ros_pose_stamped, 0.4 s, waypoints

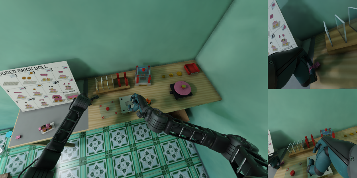R 471 -44 920, 31 67 -67, 91 -43 0, 13, tips 18 27 106, 18 67 108, 7 43 74, -10 40 66. L 615 243 764, -1 -1 -100, -90 -44 1, 4, tips 18 -32 107, 18 -59 108, 7 -43 68, -10 -41 61. Base. Head -13 60. Camera 225 -15 1516, 49 -11 -87, -23 -97 0
right_pose: {position: {x: 0.4710, y: -0.0436, z: 0.9201}, orientation: {x: -0.772, y: -0.489, z: -0.342, w: 0.219}}
right_gripper: {position: 0.0128}
right_thumb: {thumb_x: 0.0177, thumb_y: 0.0273, thumb_z: 0.1065}
right_index: {index_x: 0.0177, index_y: 0.0669, index_z: 0.1075}
right_middle: {middle_x: 0.0065, middle_y: 0.0435, middle_z: 0.0740}
right_ring: {ring_x: -0.0102, ring_y: 0.0405, ring_z: 0.0660}
left_pose: {position: {x: 0.6149, y: 0.2428, z: 0.7640}, orientation: {x: 0.849, y: -0.529, z: -0.001, w: 0.004}}
left_gripper: {position: 0.0035}
left_thumb: {thumb_x: 0.0179, thumb_y: -0.0325, thumb_z: 0.1068}
left_index: {index_x: 0.0182, index_y: -0.0588, index_z: 0.1081}
left_middle: {middle_x: 0.0065, middle_y: -0.0432, middle_z: 0.0684}
left_ring: {ring_x: -0.0100, ring_y: -0.0407, ring_z: 0.0609}
base: {forward: 0.0000, left: 0.0000, turn_left: 0.000}
head: {pan: -0.227, tilt: 1.048}

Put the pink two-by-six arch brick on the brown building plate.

right_pose: {position: {x: 0.4709, y: -0.0436, z: 0.9201}, orientation: {x: -0.772, y: -0.489, z: -0.342, w: 0.219}}
right_gripper: {position: 0.0129}
right_thumb: {thumb_x: 0.0177, thumb_y: 0.0267, thumb_z: 0.1063}
right_middle: {middle_x: 0.0065, middle_y: 0.0435, middle_z: 0.0741}
right_ring: {ring_x: -0.0102, ring_y: 0.0405, ring_z: 0.0661}
left_pose: {position: {x: 0.6145, y: 0.2433, z: 0.7737}, orientation: {x: 0.849, y: -0.529, z: -0.001, w: 0.004}}
left_gripper: {position: 0.0005}
left_thumb: {thumb_x: 0.0185, thumb_y: -0.0380, thumb_z: 0.1031}
left_index: {index_x: 0.0202, index_y: -0.0520, index_z: 0.1041}
left_middle: {middle_x: 0.0065, middle_y: -0.0432, middle_z: 0.0649}
left_ring: {ring_x: -0.0100, ring_y: -0.0412, ring_z: 0.0582}
